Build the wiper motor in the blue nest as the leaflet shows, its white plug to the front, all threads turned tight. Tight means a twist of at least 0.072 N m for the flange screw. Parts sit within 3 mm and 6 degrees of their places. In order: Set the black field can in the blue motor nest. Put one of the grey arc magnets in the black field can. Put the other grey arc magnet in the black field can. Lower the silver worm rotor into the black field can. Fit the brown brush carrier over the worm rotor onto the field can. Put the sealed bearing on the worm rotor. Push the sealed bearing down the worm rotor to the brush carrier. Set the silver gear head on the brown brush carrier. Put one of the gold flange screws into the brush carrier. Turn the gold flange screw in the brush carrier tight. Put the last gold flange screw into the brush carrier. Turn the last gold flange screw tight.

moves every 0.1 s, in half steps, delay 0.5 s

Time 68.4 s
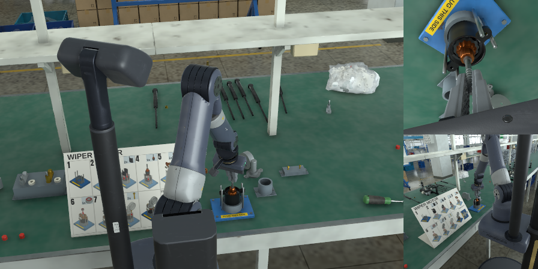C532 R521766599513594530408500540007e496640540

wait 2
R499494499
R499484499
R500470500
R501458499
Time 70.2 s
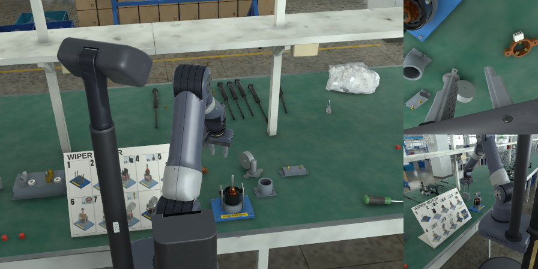C532 R508754623508595529404499530038e490641544

R447564541480492501500
R463582529487496502500
R481588515493498502500
R493586502
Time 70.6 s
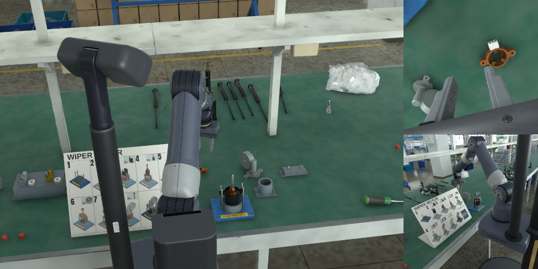C532 R494758638502599513403499523038e486652559

R500572497
R501550499
R500526500
R501510499
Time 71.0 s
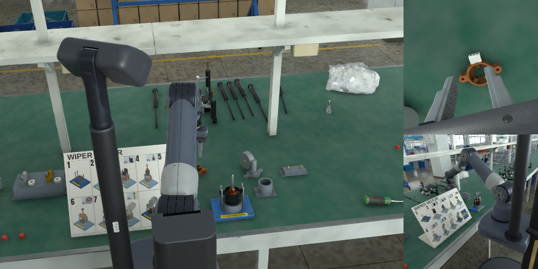C532 R484774647501600500402501518038e481669574

hold
hold
hold
R500508503
